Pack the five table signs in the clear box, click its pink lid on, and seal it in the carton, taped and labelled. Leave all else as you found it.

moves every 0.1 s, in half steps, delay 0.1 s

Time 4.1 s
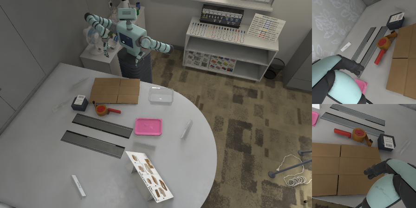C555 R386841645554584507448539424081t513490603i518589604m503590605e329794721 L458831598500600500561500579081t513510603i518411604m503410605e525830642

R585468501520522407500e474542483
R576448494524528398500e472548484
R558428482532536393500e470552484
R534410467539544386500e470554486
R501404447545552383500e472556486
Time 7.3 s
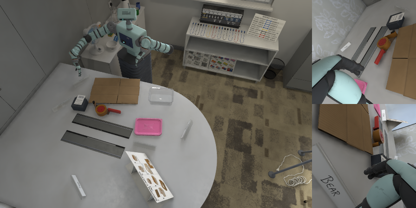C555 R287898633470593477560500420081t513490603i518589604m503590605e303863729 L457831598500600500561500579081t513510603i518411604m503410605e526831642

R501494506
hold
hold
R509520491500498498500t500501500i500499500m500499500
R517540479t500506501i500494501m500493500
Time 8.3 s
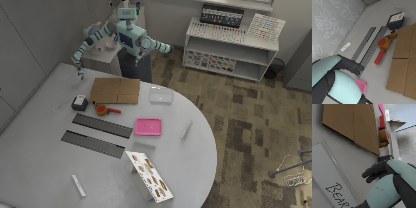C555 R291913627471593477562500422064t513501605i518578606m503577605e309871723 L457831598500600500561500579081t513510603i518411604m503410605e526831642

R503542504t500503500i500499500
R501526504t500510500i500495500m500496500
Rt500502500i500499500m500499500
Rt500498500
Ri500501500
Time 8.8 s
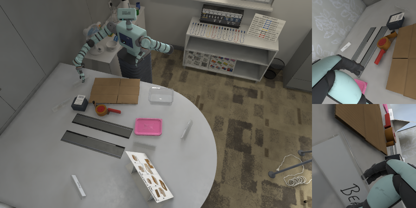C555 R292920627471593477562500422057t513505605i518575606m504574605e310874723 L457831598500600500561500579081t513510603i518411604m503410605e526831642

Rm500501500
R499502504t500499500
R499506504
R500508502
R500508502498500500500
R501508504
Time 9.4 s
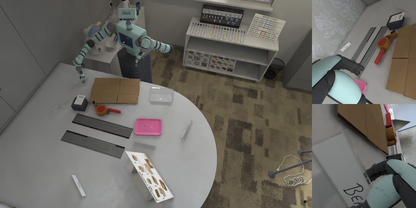C555 R291922627471593477562500422058t513504605i518574606m504575605e311875722 L457831598500600500561500579081t513510603i518411604m503410605e526831642

R501508504
R500508502
R500508502
R498496502
R498496502
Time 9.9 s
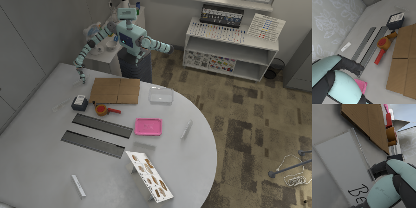C555 R292924627471593476562499422058t513504605i517574605m504575605e311876722 L458831599500600500561500579081t513510603i518411604m503410605e526831642

hold
hold
hold
hold
R499488504500500502500t500503500i501497500m500497500
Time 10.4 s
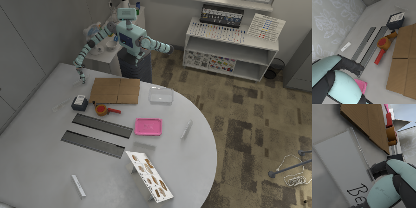C555 R292924627471593476562499422058t513504605i517575605m504575605e311876722 L458831598500600500561500579081t513510603i518411604m503410605e526831642

R499482504t500505500i500496500m500495500
R499486504i500496500m500495500
Rt500504500i500495500m500495500
Rt500504500i500495500m500495500
Rt500504500i500495500m500495500
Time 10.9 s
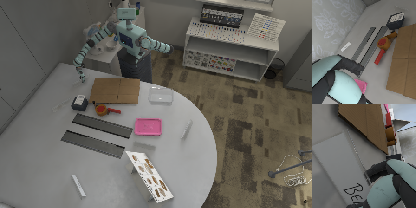C555 R291922627470593477562500422045t513510605i518568605m504567605e310875723 L457831598500600500561500579081t513510603i518411604m503410605e526831642

Rt500504500i500495500m500495500
Rt500504500i500495500m500495500
Rt500504500i500495500m500495500
Rt500504500i500494500m500495500
Rt500504500i500494500m500495500
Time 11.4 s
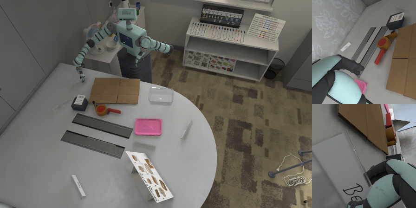C555 R291922627470593477562500422032t513515605i518561606m504560605e310875723 L457831598500600500561500579081t513510603i518411604m503410605e526831642

Rt500505500i500499500m500495500
Rt500500499m500495500
Rt500504499i500495499m500499499
Rt500510498i500491498m500498498
Rt501516497i500490497m500497498
hold
R501490504
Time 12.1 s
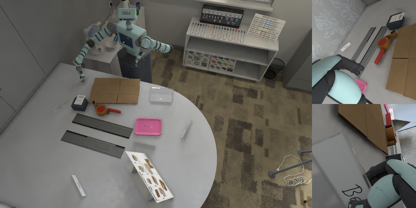C555 R291922627470593477562500422028t513517604i518558605m504556605e310875723 L457831598500600500561500579081t513510603i518411604m503410605e526831642

R500460502i499491498
R500428502m500496499
R503416508502502500500 L504500501
R508416513 L512506496498502498500t500498501i500502501m500503500
R511424525500506498500 L522516487497506496500t500492501i500508501m500508500
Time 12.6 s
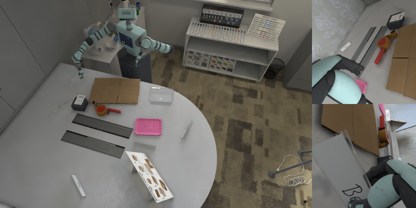C555 R292907628470593478561501421028t513517604i517558605m503556605e307869724 L458831598500600500561500579081t513510603i518411604m503411605e526831642

R517436536499512496500 L533528475497508494500t500492501i500509501m500502500
R525446547501514496500 L546540466495510493500t500494502i500504501m500503500
R530452558503516494500 L557548456494514489500t500499500i500500499m500502500
R533458564503518494500 L562554451494516489500t500497500i500503500m500505500
R533460566501520494500 L564556451492514489500t500498499m500505500
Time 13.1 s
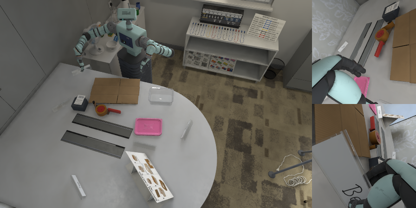C555 R298891640470594482551500414028t513517604i517558605m503556605e301861736 L470843588507600496569498572071t513502605i518419606m504417605e528842642

R533460566501520494500 L566556451492514487500t500497500i500503500m500505500
R533458566503518492500 L566556451492516487500t500497500i500503500m500502500
R533458566503518492500 L564556449492516489500t500499500i500501500m500502500
R533460566503520494500 L564556449492514487500t500496500i500502500
R533460566503520494500 L564556449492514487500t500501500i500499500e482550488
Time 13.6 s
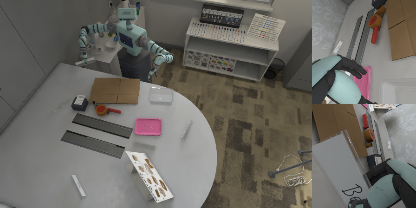C555 R308879659473596489532499405028t513517604i517558605m503556605e296850756 L491861571517598487580494560062t513498605i518424606m504422605e528859641

R533458566503520494500 L564556449492516487500t500501500e478546485
R533458566503520494500 L564556449492516487500e476540483
R533460566503518494500 L566554451492514487500
R533460566503518492500 L566556449492514487500
R533456566503520492500 L564554449490514487500
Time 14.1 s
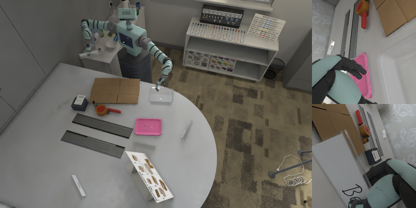C555 R318869677476597496514499401028t513517604i517558605m503556605e298838770 L509878555524595479587489548063t513498605i518423606m504423605e521869636

R533458566503520494500 L564554449490514487500
R531462562503518494500 L560550453492514489500
R518474540501512496500 L537528473495508491500
R506490515 L511504492
hold
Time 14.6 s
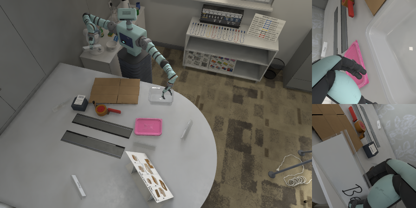C555 R324861689479598500500500400028t513517604i517558605m503556605e302830779 L522889545529592472590484540063t513498605i518423606m504423605e515869630

hold
hold
hold
L501494504
L501492506
L501492506
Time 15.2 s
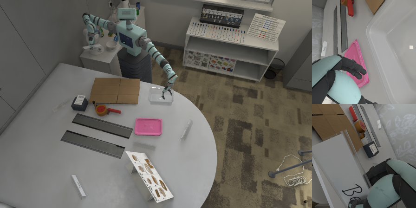C555 R324862689480598500500500400028t513517604i517558605m503556605e302829779 L521889545529591472590484540063t513498605i518423606m504423605e516869631

hold
hold
hold
B501501495
B502502488
B503502480
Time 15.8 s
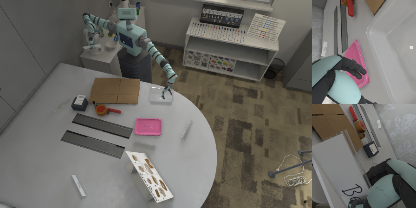C555 R324862690480598500499500400028t513517604i517558605m503556605e303829780 L519888544529591471590484539063t513498605i518423606m504423605e514869629

B505503472
B507505464
B508505456
B509506449
B510507444
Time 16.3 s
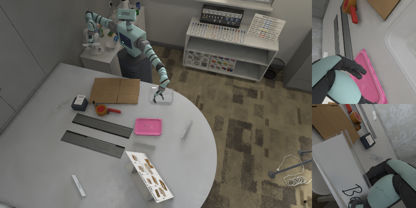C555 R320861700480598503486500401028t513517604i517558605m503556605e312829793 L493888529525591467595484527063t513498605i518423606m504423605e498869612

B511507439
B512508433
B513509429
B513509425
B514509423
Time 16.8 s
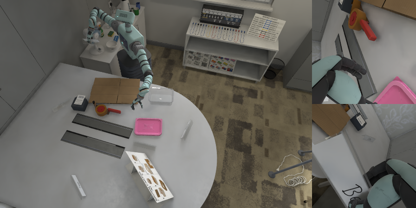C555 R315861717481598507464500407028t513517604i517558605m503556605e327829808 L446888511517591463599484505063t513498605i518423606m504423605e472869592

B515509421
B515509419
B514509420
B514509420
B514509421
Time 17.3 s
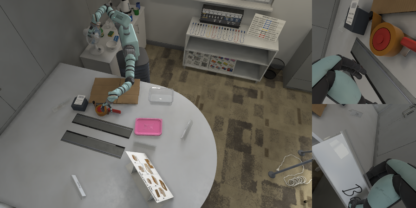C555 R315862741485598513437500422028t513517604i517558605m503556605e355829825 L377889505505591459595484474063t513498605i518423606m504423605e427869575

B514509424
B513509427
B513508430
B512508435
B510507441
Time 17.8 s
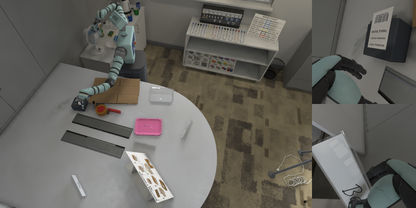C555 R323861762489598517417500444028t513517604i517558605m503556605e385829831 L314889519493591460584484448063t513498605i518423606m504423605e381869572

B509506447
B509506453
B507505460
B506504468
B505503475
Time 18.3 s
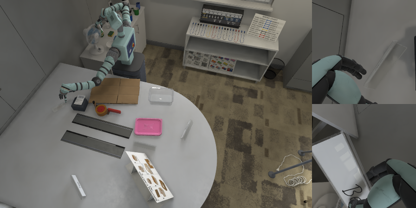C555 R332862777493598519407500462028t513517604i517558605m503556605e408829831 L272889540485591462571484432063t513498605i518423606m504423605e347869578

B503502483
B501501491
hold
hold
hold
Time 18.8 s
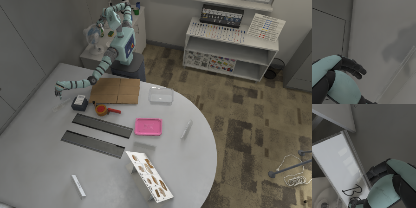C555 R334862779494598519406500466028t513517604i517558605m503556605e412829830 L264888546483591463568484428063t513498605i518423606m504423605e342869579

hold
hold
hold
hold
hold
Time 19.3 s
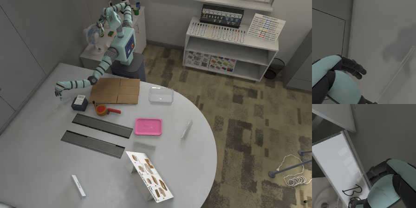C555 R334862779494598519406500466028t513517604i517558605m503556605e411829830 L264889546483591463568484428063t513498605i518423606m504423605e342869579

hold
L499522506
L493550509t500496500i500502500m500502500
L491560509t500499500i500501500
L493560511t500499500m500501500
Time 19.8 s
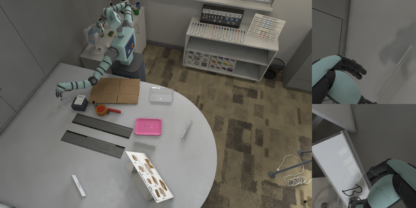C555 R334862779493598519406500466028t513517604i517558605m503556605e411829830 L262898547483591463568484429060t513497605i518424606m504424605e342874581

L493556511t500494500i500504500m500503500
Rt500514497m500497499 L495554509t500497500m500505500
L499552506t500497500i500504500m500505500
L501550504t500501500i500500499m500501500
L502548502t500494500i500503500m500501500
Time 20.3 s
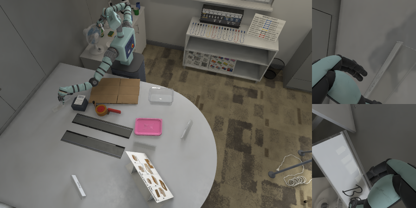C555 R334862779493598519406500466028t512517604i517558605m503557605e411829830 L260914549483591463568484428052t513493605i518428605m504429605e342881584

L502544502t499500500i500502500m500501500
L502524502t500499500i500503500
Lt500494500i500506500m500504500
Lt500499500i500501500m500501500
Lt500494500i500504500m500503500
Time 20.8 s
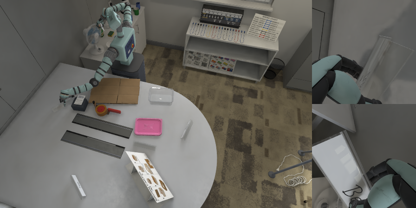C555 R334862779494598519406500466028t512517604i517558605m503557605e411829830 L260921549483591463568484428044t513489605i518433605m504431605e342883585

Lt500498500i500504500m500504500
Lt500496500i500505500m500505500
Lt500496500i500505500m500505500
Lt500495500i500505500m500505500
Lt500495500i500505500m500505500
Lt500498500i500501500m500505500
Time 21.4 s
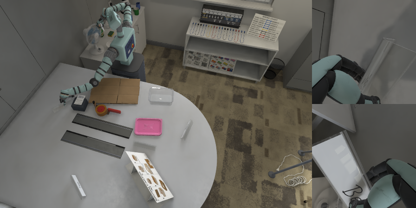C555 R334862779494598519406500466028t512517604i517558605m503557605e411829830 L260921549483591463568484429032t513483605i518439605m504439605e342883585

Lt500500499m500505500
Lm500505500
Lt500492498i500504499m500501499
Lt501485498i500507499m500501499
Rt502514497i500490497 Lt501482496i500509498m500503498
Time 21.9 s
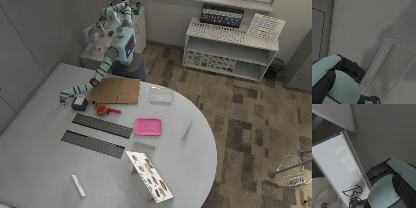C555 R334862779494598519406500466028t512517604i517558605m503557605e411829830 L260921549483591463568484429029t513483604i518440605m504442606e342883585

L504490501t501484497
L502460502i500510498m500505498
L502428500t501487497
L502412502m500505499
L505410503
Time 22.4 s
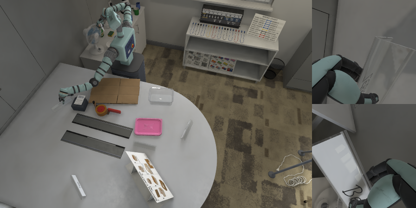C555 R334862779494598519406500466028t512517604i518558605m503557605e411829830 L260911549483591463568484429025t513479604i518440605m504442605e342878583

L506416511
L509424521502502500500
L513436535
L517450550504502499500
L521462568504502499500e519514493
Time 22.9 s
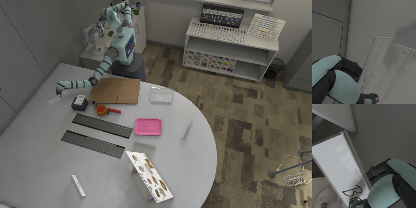C555 R334862779494598519406500466028t512517604i518558605m503557605e411829830 L262891555483591464567484428025t513480604i518441605m504442605e345874580

L525472581504504497500
L527482591506504497500
L530488599508504497500
L530488603508504497500
L530488603508504497500e514504496
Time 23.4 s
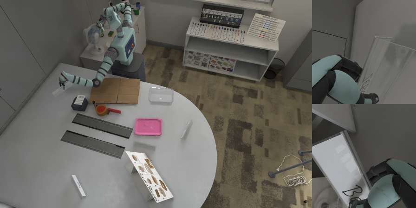C555 R334862779494598519406500466028t512517604i518558605m503557605e411830830 L268886579483593467565485425025t513480604i518441605m504442605e352877577

L530490601508504497500e506502499
L530490601508504497500e502496498
L528488601508504497500e497490496
Rt503514497i500490498 L528488603508504497500e490486499
L530488603508506497500e486482500
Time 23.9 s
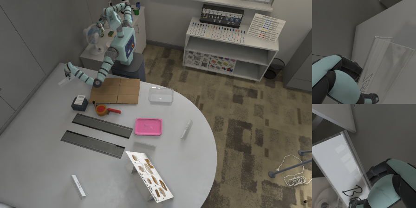C555 R334862779494598519406500466028t512517604i518558605m503557605e411829830 L276884607485595472562487423025t513480604i518441605m504442605e352875577

L530488601508506497500e480482503
L530488601508504497500e471482508
L530488601508504497500e467480511
L530488601506504497500e460478516
L528488603506504497500
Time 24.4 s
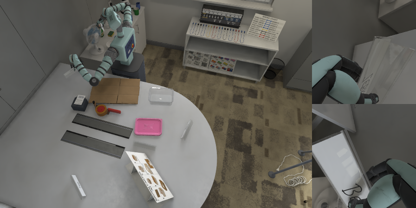C555 R334862779493598519406500466028t514517604i518558606m503557605e411829830 L283881635487596477559489420025t513480604i518441605m504442605e343869579

L528488603508504497500
L530486601508504497500e441486538
L530486601508506497500
L527488595508506499500
L518490560
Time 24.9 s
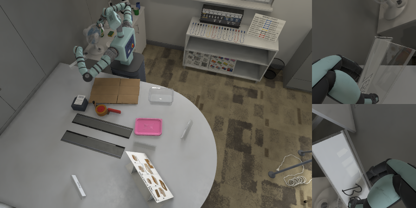C555 R334862779494598519406500466028t514517604i518558606m503557605e411829830 L291879663489598481556491417025t513480604i518441605m504443605e327863590

hold
hold
Li499510497
L502498500502500500500
Rt500514497
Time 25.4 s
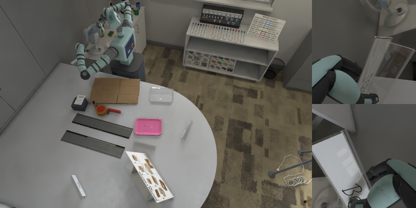C555 R334862779493598519406500466028t514517604i518558606m503557605e411829830 L292878668488598483555492417025t513480604i518441605m504443605e325863591

B498500501
B493499503
B486498507
B478498511
B470497514
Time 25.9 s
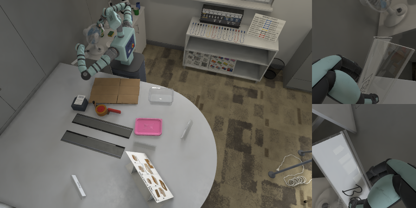C555 R335862778494598519406501465027t512517604i518558606m503557605e413829830 L294879667489598483556492418025t513480604i518441605m504443605e330863590

B463496517
L510494497 B456496520
B451495522
B446494525
B442493527
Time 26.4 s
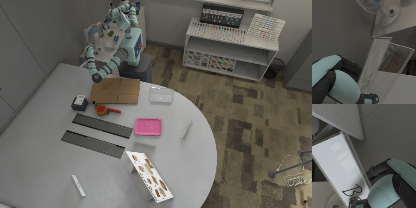C555 R353861769492598518409500459027t512517604i518558606m503557605e426829826 L320878655490598483562493422025t513480604i518441605m504443605e359863580

B438492529
B434492531
Rt502513497 B432492532
B432492532
B431492532
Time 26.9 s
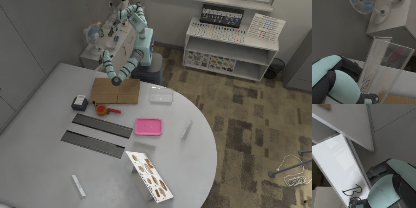C555 R383861756490598517415500448027t513517604i518558606m503557605e450829821 L365878638492598482571493430025t513480604i518441605m504443605e419863569

B431492531
B433492531
B436492530
B439493529
B442494527
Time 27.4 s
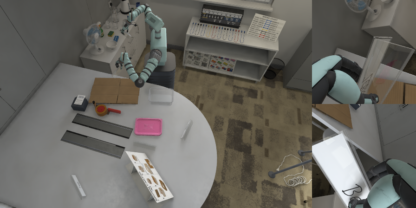C555 R413862747488598516422500438027t513517604i518558606m503557605e471829820 L409878628494598481579493439025t513480604i518441605m504443605e470863566

B447494524
B452494522
B458495520
B465497516
B472497513
